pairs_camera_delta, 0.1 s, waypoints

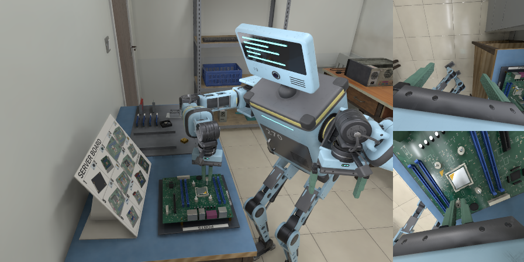R 42 182 1080, 1 87 49, -99 -7 13, 12. L 391 171 779, 2 88 48, -99 -7 16, 110. Base. Camera 751, -1 -88 -48

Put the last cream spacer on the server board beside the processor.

R: position x=+1 y=+9 z=+6 grip=-12 | L: position x=+0 y=+0 z=+0 | base forward=+0 left=+0 turn_left=+0.0
